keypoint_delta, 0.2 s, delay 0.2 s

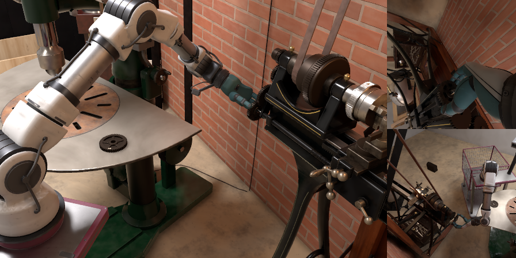R 192 623 1015, 50 1 -86, 66 64 39, 65, tips 15 6 124, 21 86 126, 4 85 126, -12 78 122. Camera 1568, 0 56 83, 100 0 0

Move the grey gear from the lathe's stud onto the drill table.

R500500500512512508487487493t502535495i499480498m500487498r500502500
